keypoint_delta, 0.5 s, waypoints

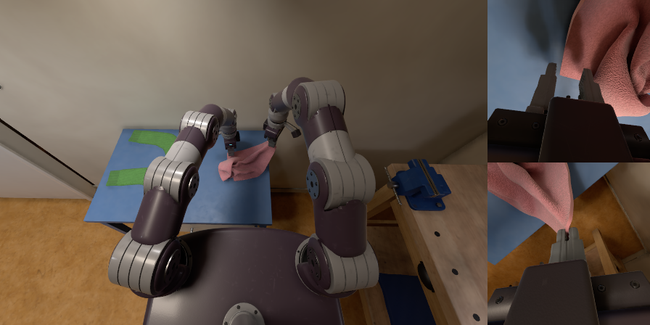R 122 695 528, 0 100 0, 50 0 87, 3. L -64 799 566, 0 100 0, 17 0 -99, 33. Base. Head 0 58. Camera 1638, 0 85 53, 100 0 0

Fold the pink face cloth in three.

R500500500498500497503500504 L499525499501500501501499501 B500500500
